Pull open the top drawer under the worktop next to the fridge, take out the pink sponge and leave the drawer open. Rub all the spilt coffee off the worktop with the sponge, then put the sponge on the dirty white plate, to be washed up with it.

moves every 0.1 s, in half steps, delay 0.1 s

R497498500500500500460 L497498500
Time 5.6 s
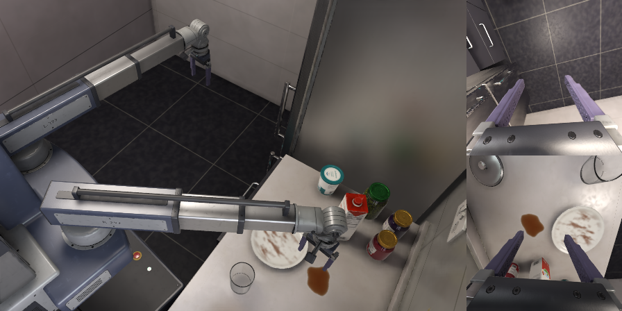C552 R574766360500600500427500569080e549703362 L478766562500600500428500569080e461703544

R492498512499500499460 L486498498
R483496530495498493460 L467498491
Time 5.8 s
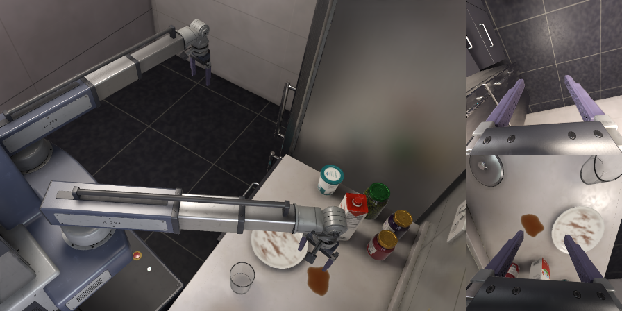C552 R574766361500600500427500569080e548703362 L478766562500600500428500569080e460703544

R469496554491498489500 L439498484
R456494577487496485500 L414498478
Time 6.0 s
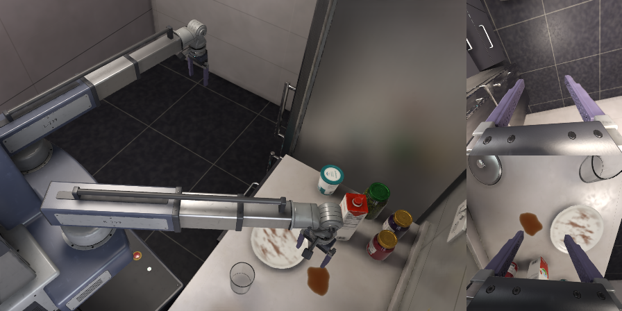C552 R571766366504600497427505568074e544703368 L473766560500600500427500569080e455703542

R450492590485496484460 L399498474
R447490595485496481464 L394498473
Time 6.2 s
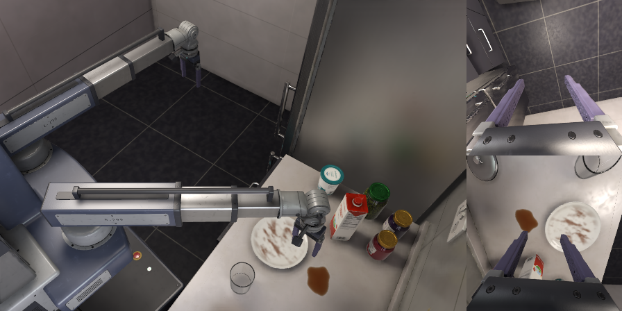C552 R566765374509599492426512567056e535703378 L463766558500600500427500569080e446703539

R448488597485496481500 L393498471
R450486595485496481500 L394498473
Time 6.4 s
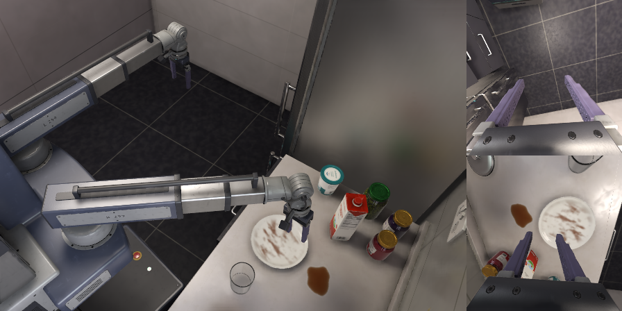C552 R561764384516598487427521565038e526703388 L453766555500600500428500569080e437703535

R451486594487494482500 L394498473
R450484595487494482500 L394498473
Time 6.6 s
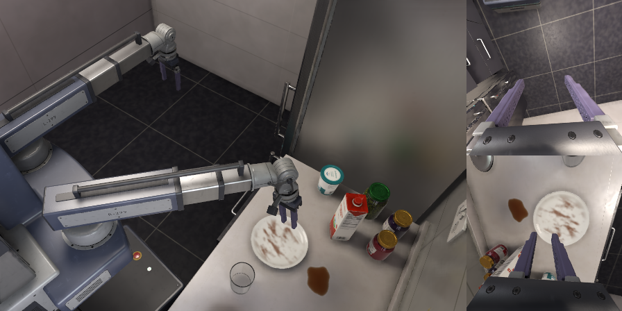C552 R556763393523596482427529562029e517703398 L442766552500600500428500569080e427703531

R450482592485496484500 L397498473
R451480594485496484500 L397498473
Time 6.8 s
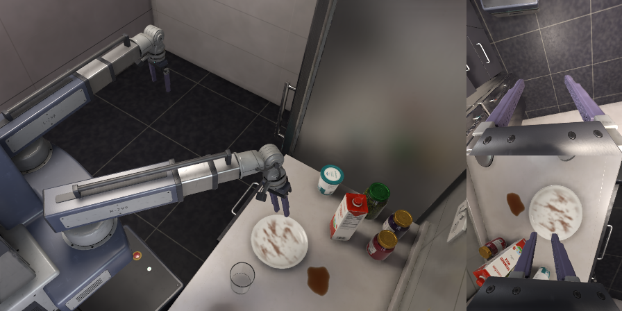C552 R551762402529593478428536559029e509703407 L432766549500600500428500569080e418703528

R451480594487496482500 L397498473
R451478594487496482500 L394498473
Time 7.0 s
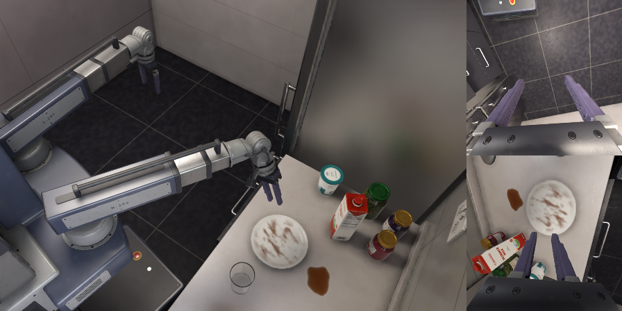C552 R546760412535590474430544556029e502703416 L421766546500600500428500569080e408703524

R450476592488496483500 L396498471
R451474594487496485500 L396498471
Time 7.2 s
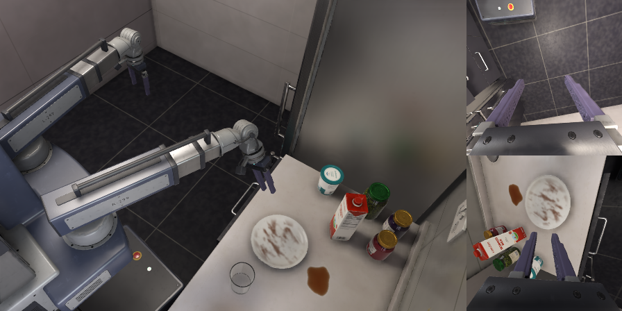C552 R541757421541586470432550554029e495703425 L411766543500600500427500569080e399703521

R451474594487496485500 L396498471
R451472594487496485500 L394498473
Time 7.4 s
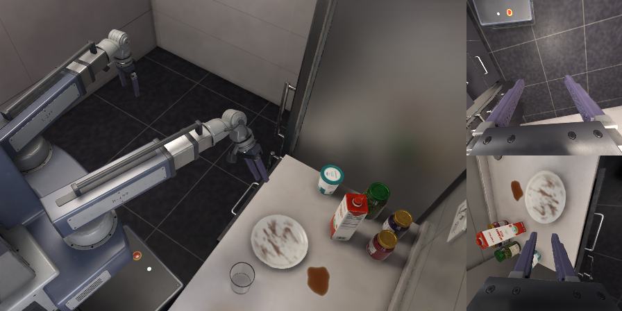C552 R536755430546583467434556550029e488703435 L401766540500600500427500569080e390703517

R450472592488496483500 L397498473
R451470594488496483500 L397498473
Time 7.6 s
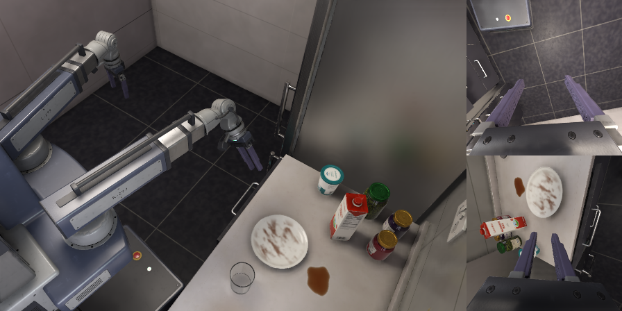C552 R530752440551578464437562546029e482703444 L390766537500600500428500569080e382703513

R454470591487496485500 L400498473
R455470587487496485500 L401498474
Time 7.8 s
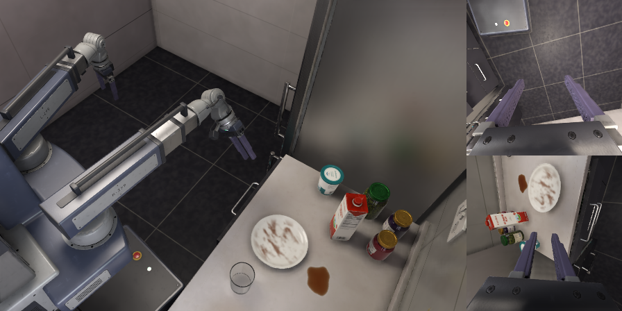C552 R525749449556573461440568543029e476703453 L380766534500600500428500569080e373703510

R462476571490496488500 L419498479
R472482551494498492500 L443498485
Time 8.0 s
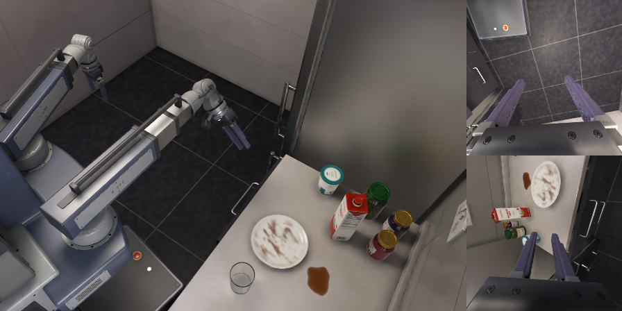C552 R521746457560569459443572539029e470703461 L371766532501600500428500569080e366703507

R485490527496498496500 L470498491
L488498495
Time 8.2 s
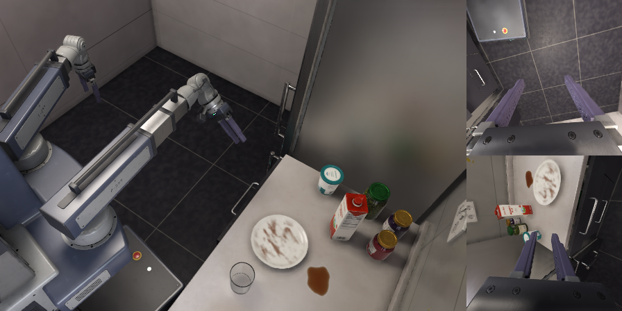C552 R519745460561567459444574538029e468703464 L368766531500600500428500569080e363703506

R500498500500500500500
hold
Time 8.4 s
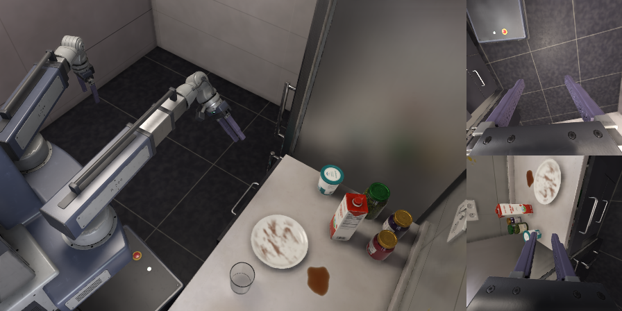C552 R519745460561567459444574537029e468703465 L367766531500600500428500569080e363703506

R501500499
hold
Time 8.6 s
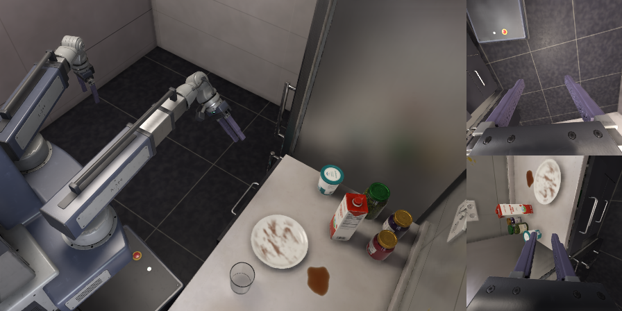C552 R519745460561567459444574538029e468703465 L367766531500600500428500569080e363703506

hold
hold
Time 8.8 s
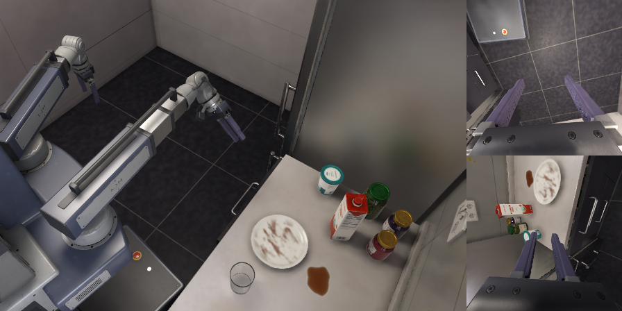C552 R519745460561567459444574538029e468703465 L367766531500600500427500569080e363703506

R503498497
hold
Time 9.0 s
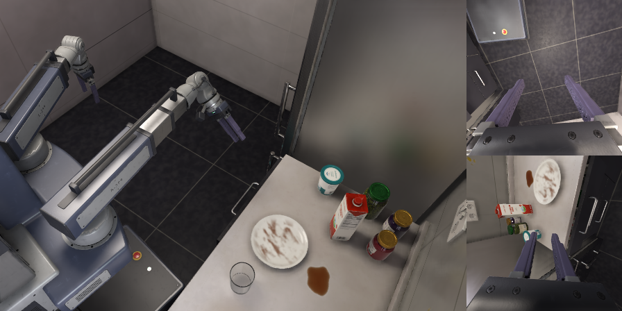C552 R519745460561567459444574538029e468703464 L367766531500600500428500569080e363703506

hold
hold
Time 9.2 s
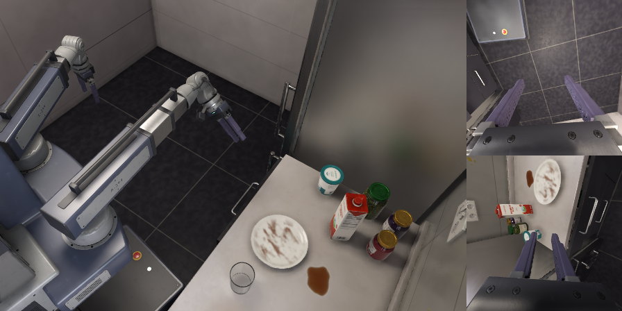C552 R519745460561567459444574538029e468703464 L367766531500600500428500569080e363703506

R500500500
R500504500 L501504499
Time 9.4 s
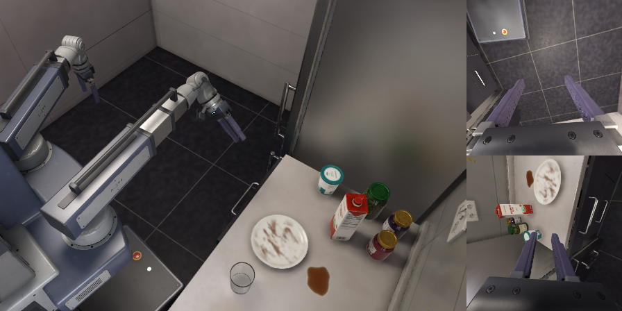C552 R519745460561567459444574538029e468703464 L367766531500600500428500569080e363703506

R500510500e500512500 L501510499e500512500
R500520500e500522500 L500520500e500522500
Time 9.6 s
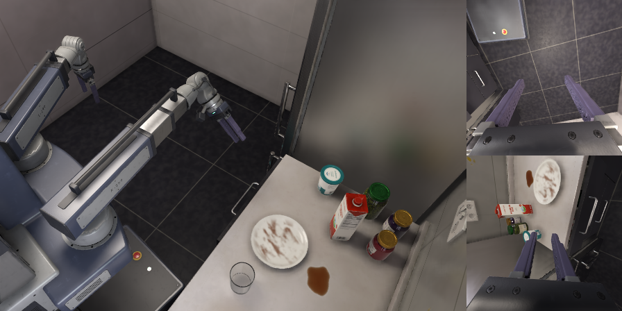C552 R519746460561567459444574538029e468704464 L368767530500600500428500569080e364704506

R500528500e500530500 L500528500e500530500
R501536499e500538500 L500536500e500538500
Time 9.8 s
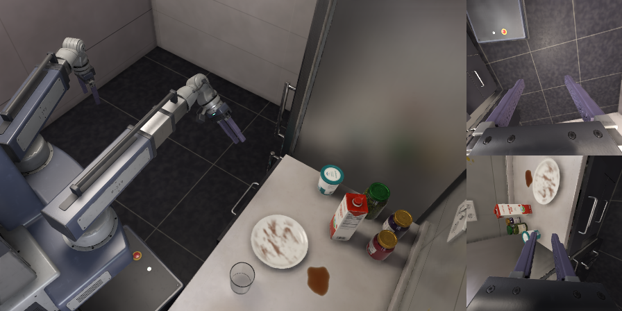C552 R519749460561567459444574538029e468707464 L367769531500600500428500569080e363707506

R501544499e501542499 L501544499e500542500
R501552499e503548497 L501552499e500548500
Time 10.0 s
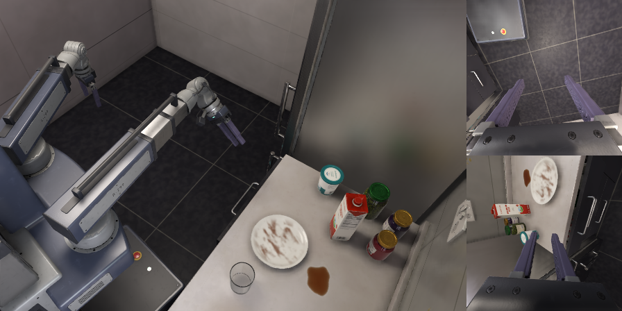C552 R519753460561567459444574538029e468711464 L368774531500600500428500569080e364711506

R500560500e503550497 L501558499e500550500
R500558500e503548497 L500560500e500548500
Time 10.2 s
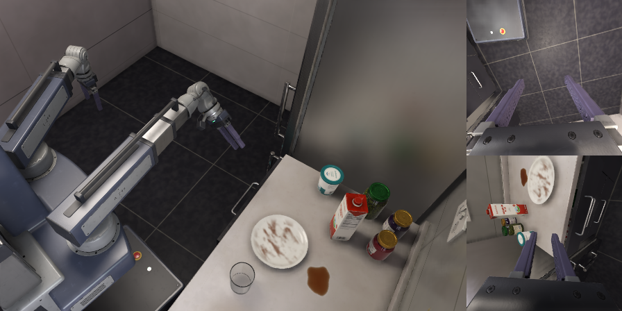C552 R519759460561568459444573538029e469716464 L368779531500600500428500569080e364716506

R500556500e501548499 L500560500e500548500
R499556499e501548499 L500560500e500548500
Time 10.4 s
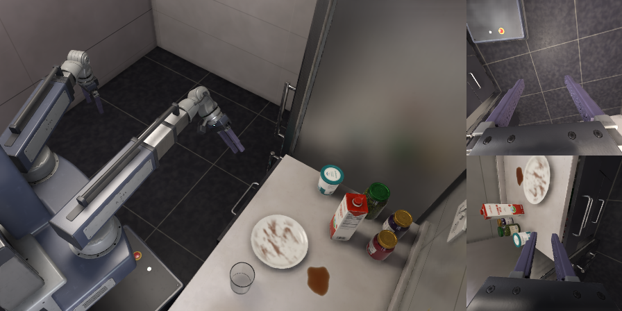C552 R519764460560569459443573539029e469721464 L368784531500600500428500569080e364721506

R499554499e501548499 L499560499e499548499
R501552499e500548500 L499558499e499548499
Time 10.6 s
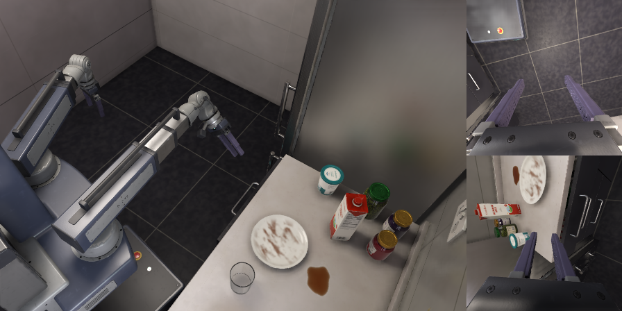C552 R519769460560569459443573539029e469726464 L368789531500600500428500569080e363726506

R501552499e501548501 L501558499e500548500
R500556500e503548500 L501562499e500548500
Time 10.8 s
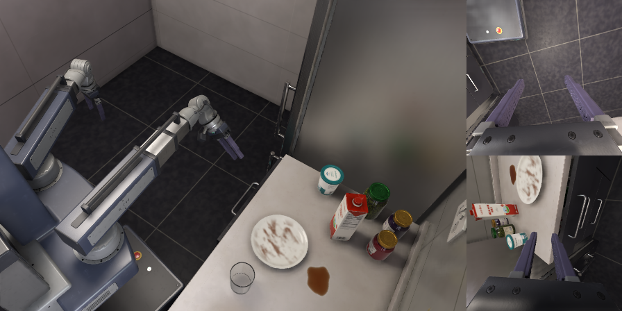C552 R519774460560569459443573538029e469731464 L367794531500600500428500569080e363731506

R500556500e501548499 L501562499e500548500
R500552500e500548500 L500558500e500548500
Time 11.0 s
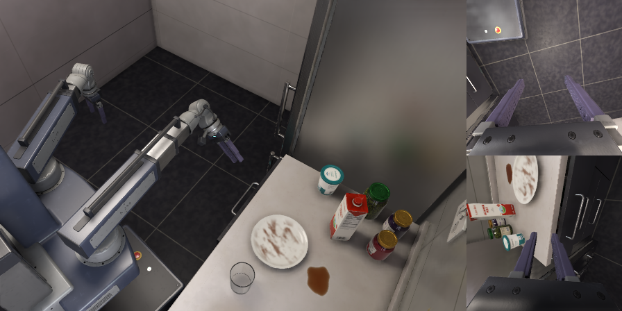C552 R519779460560569459443572539029e469736464 L368799530500600500428500569080e363736506

R501552499e500548500 L500560500e500548500
R500552500e500548500 L500560500e500548500
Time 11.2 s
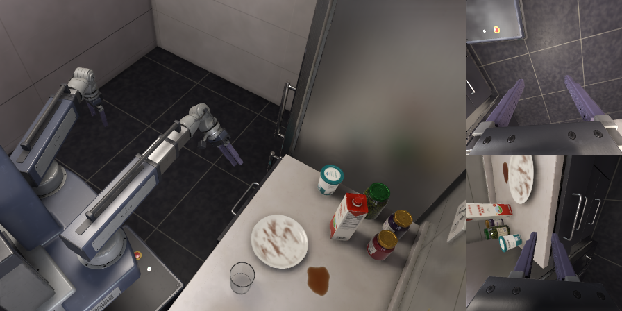C552 R519784460560569459443573538029e469741464 L368804531500600500428500569080e363741506

R500554500e500548500 L500560500e500548500
R500554500e500548500 L500560500e500548500
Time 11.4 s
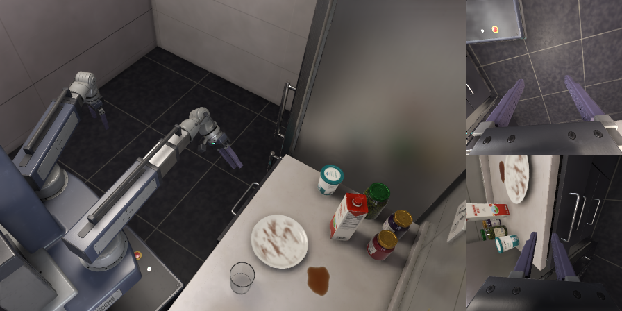C552 R519789460560569459443573538029e469746464 L367809531500600500428500569080e363746506

R501554499e501548499 L501560499e500548500
R501552499e501548499 L501558499e500548500
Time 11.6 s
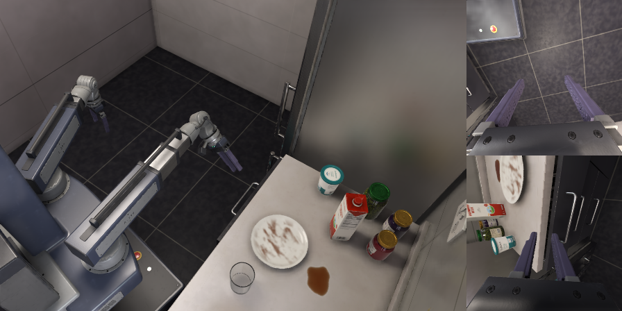C552 R519794460560569459443573539029e469751464 L367814531500600500428500569080e363751506

R500554500e501548499 L501562499e500548500
R500554500e500548500 L500560500e500548500
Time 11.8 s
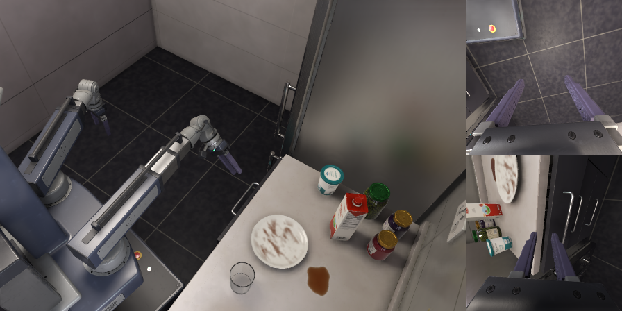C552 R519799460560569459443573538029e469756464 L368819530500600500427500569080e364756506

R500554500e501548499 L500560500e500548500
R500554500e501548499 L500560500e500548500
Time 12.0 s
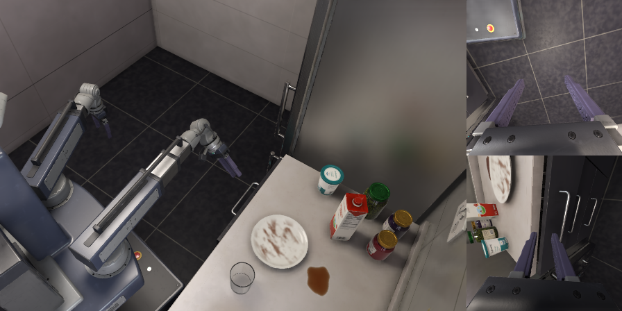C552 R519804460560569459443573539029e469761464 L368824531500600500428500569080e364761506

R500552500e500548500 L500560500e500548500
R499554499e500548500 L500560500e500548500
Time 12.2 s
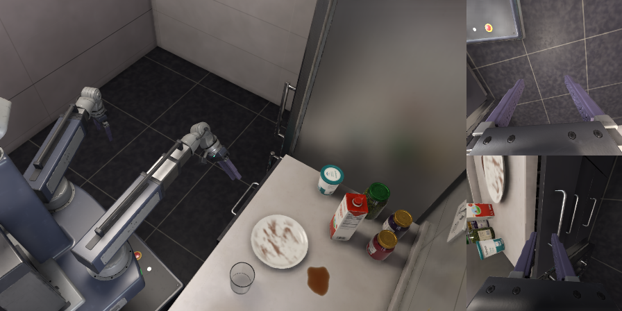C552 R519809460560569459443573539029e469766464 L368829531500600500428500569080e364766506

R500552497e500548500 L500558500e500548500
R501554499e501548499 L501560499e500548500
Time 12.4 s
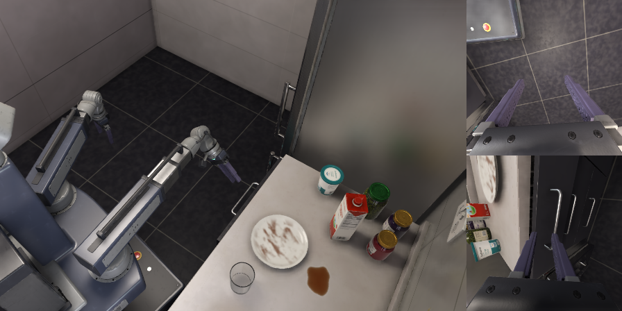C552 R519814460560569459443573539029e469771464 L368834531500600500428500569080e363771506

R501552499e501548501 L501558499e499548499
R500546500e499548501 L501552499e500548500
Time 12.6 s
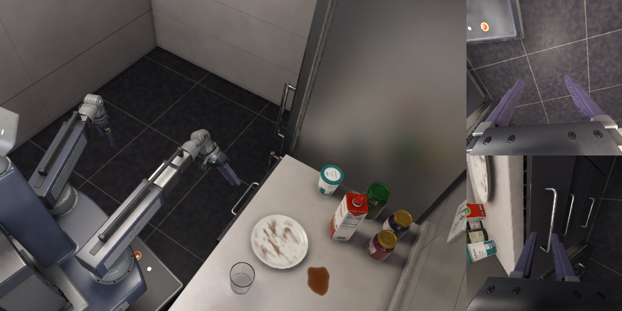C552 R519819460560569459443573539029e469776464 L368839531500600500428500569080e364776506

R500538500e496546504 L500544500e500546500
R500530500e497536503 L499534499e500536500
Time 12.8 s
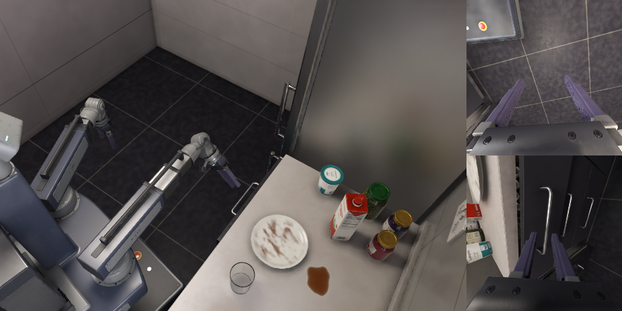C552 R519823460561568459444574538029e468781464 L368844531500600500428500569080e364781506

R500518500e499522501 L499520499e500522500
R500508500
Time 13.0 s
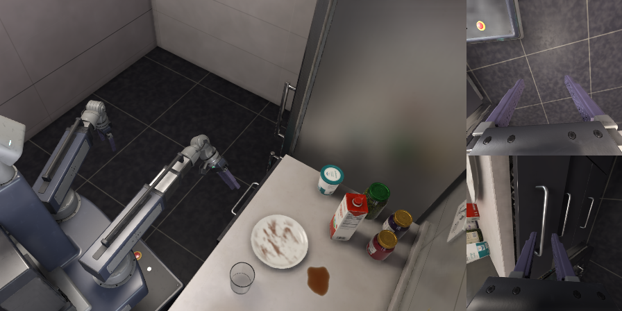C552 R519826460561567459444574538029e468783464 L367846530500600500428500569080e363783506

L500500500
hold
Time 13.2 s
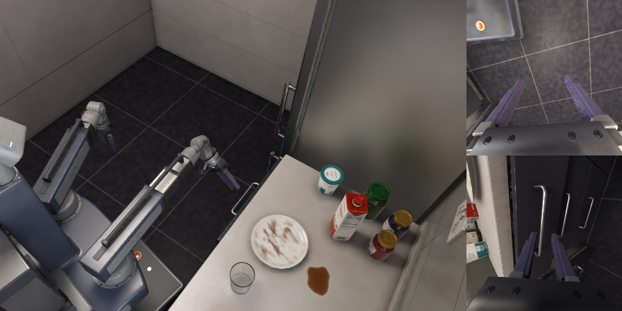C552 R519826460561567459444574538029e468784465 L367846530500600500428500569080e363784506

hold
R503500497
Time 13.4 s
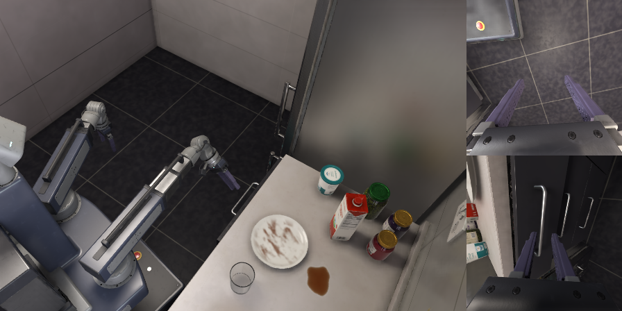C552 R519826460561567459444574538029e468784465 L367846530500600500428500569080e363784506

R512504490501500501500
R522510482503500506500
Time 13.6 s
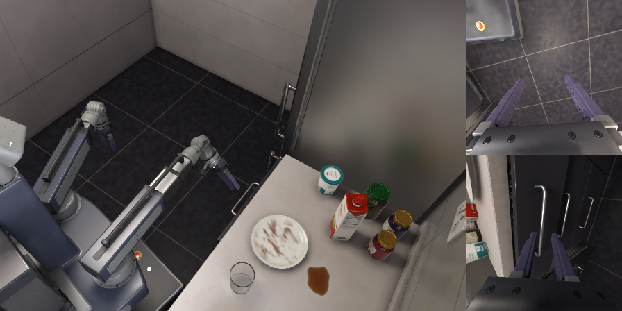C552 R520826460561568459444573538029e469784464 L367846530500600500428500569080e363784506

R532518475507500510500
R537526472510500515500
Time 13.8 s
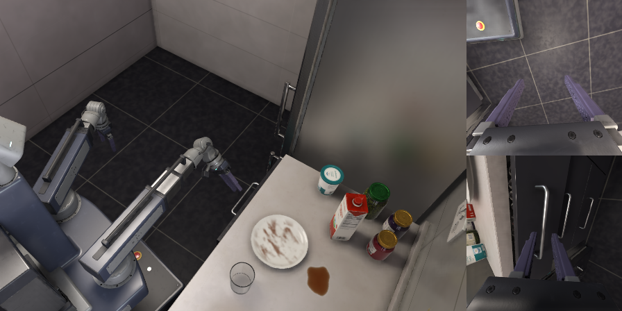C552 R523828457559571460442571540029e473784461 L367846530500600500428500569080e363784506

R534536475515500519500
R525538482516500523472
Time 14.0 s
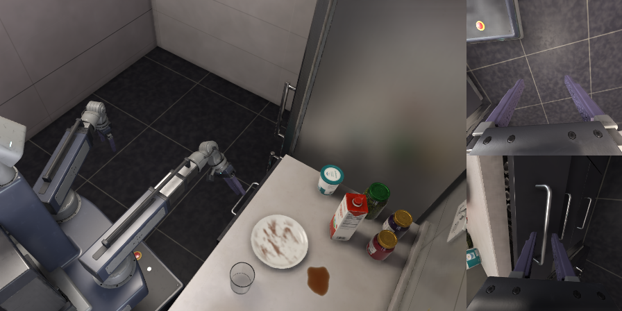C552 R527831455554576464437565543029e478784457 L367846530500600500428500569080e363784506

R515532490515500519500
R508520494509500514500
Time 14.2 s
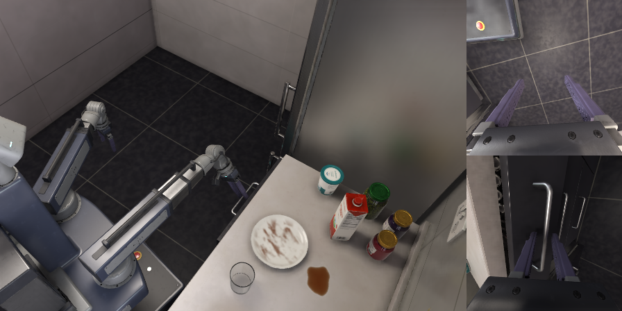C552 R529835454548582468432558546023e483784454 L367846530500600500428500569080e363784506

hold
hold
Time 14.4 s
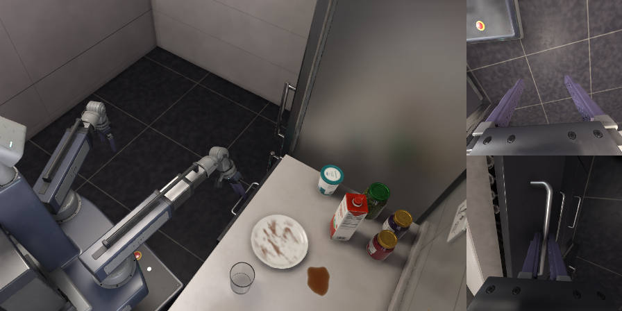C552 R529836453545584469431555547010e484783454 L367846530500600500427500569080e363783506

R500500500
hold
